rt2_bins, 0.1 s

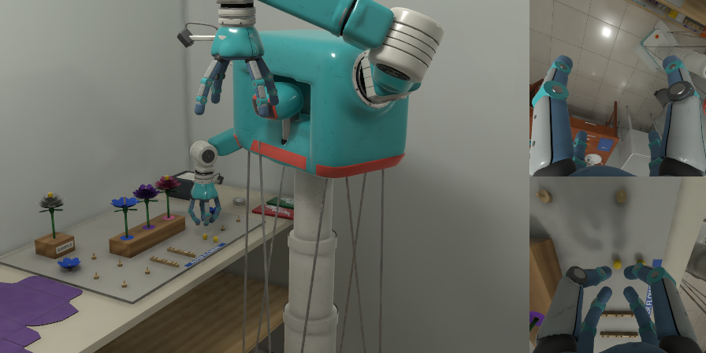R 57 -457 876, 0 -2 -100, 34 94 -2, 26, tips 0 -19 123, 19 0 123, 0 20 123, -20 0 123. L 424 313 1394, 0 0 -100, 0 -100 0, 126, tips 0 73 123, 73 0 123, 0 -73 123, -73 0 123. Base. Camera 1009 1225 1590, -55 -78 -29, -82 57 0

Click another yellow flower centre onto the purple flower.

0 129 128 123 128 128 128 203 128 128 128 128 128 128 128 128 128 128 128 128 128 128 128 128 128 128 0 128 128 128 128 128 128 128 128 128 128 128 128 128 128 128
